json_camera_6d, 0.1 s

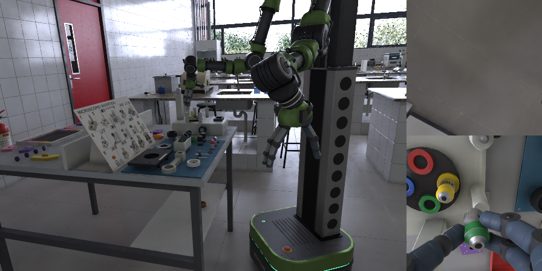R -91 -194 1641, -16 96 25, -19 22 -96, 12, tips 0 -15 145, 12 14 146, -12 14 146. L 240 58 734, 4 96 27, 97 -11 23, 126, tips 0 75 145, 12 -74 147, -12 -74 147. Base. Camera 438, -4 -96 -27
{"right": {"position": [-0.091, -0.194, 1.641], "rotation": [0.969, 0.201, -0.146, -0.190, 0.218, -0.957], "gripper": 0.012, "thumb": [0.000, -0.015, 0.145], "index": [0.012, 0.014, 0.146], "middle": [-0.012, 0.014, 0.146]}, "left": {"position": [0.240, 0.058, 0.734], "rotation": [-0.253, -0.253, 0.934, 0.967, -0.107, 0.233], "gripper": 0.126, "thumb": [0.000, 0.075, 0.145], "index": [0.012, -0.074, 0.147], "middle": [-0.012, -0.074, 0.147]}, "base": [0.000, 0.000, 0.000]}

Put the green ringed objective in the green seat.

{"right": {"position": [-0.095, -0.177, 1.707], "rotation": [0.914, 0.251, -0.319, -0.373, 0.211, -0.903], "gripper": 0.001, "thumb": [0.000, -0.003, 0.139], "index": [0.012, 0.004, 0.143], "middle": [-0.012, 0.004, 0.143]}, "left": {"position": [0.240, 0.058, 0.734], "rotation": [-0.253, -0.251, 0.934, 0.967, -0.108, 0.233], "gripper": 0.126, "thumb": [0.000, 0.075, 0.145], "index": [0.012, -0.074, 0.147], "middle": [-0.012, -0.074, 0.147]}, "base": [0.000, 0.000, 0.000]}
